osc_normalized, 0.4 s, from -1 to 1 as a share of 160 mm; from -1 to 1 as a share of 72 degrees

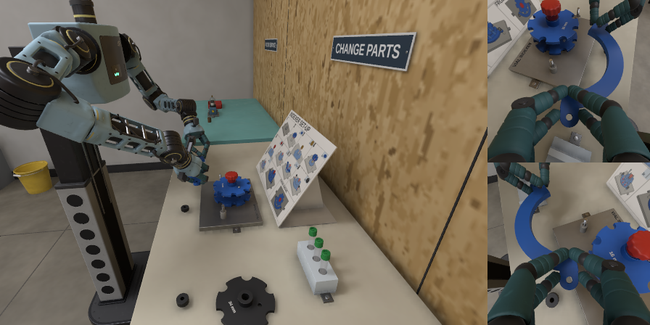R 370 -216 965, 24 62 -75, 93 -36 0, 0, tips 19 -6 130, 19 7 130, -19 20 131, -19 -19 131. L 374 -37 966, 22 -63 -74, -94 -34 0, 0, tips 19 5 130, 19 -8 130, -19 -18 131, -19 20 131. Base. Camera 436 -979 1378, 11 89 -44, 99 -13 -1

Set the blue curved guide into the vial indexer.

[0.334, -0.406, -0.053, 0.000, 0.000, -0.004, 0.99, 0.000, 0.000, 0.000, 0.000, 0.000, 0.000, 0.000, 0.000, 0.000, 0.000, 0.000, 0.000, 0.339, -0.409, -0.052, 0.000, 0.000, -0.003, 1.00, 0.000, 0.000, 0.000, 0.000, 0.000, 0.000, 0.000, 0.000, 0.000, 0.000, 0.000, 0.000, 0.000, 0.000, 0.000]
